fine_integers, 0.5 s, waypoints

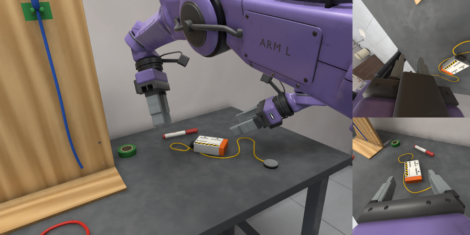R 594 13 103, 67 55 -50, 64 -77 1, 86. L 599 257 179, -41 4 -91, 67 -67 -33, 36. Camera 62 478 417, 83 -40 -38, -46 -88 -8
59393,1309,10260,-23117,-8485,-13443,8577,59879,25681,17863,-26403,-11602,5494,3587

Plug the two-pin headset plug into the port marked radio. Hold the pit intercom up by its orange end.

59247,1229,10655,-23152,-8421,-13435,8577,59913,25672,17874,-26485,-11547,5368,3587
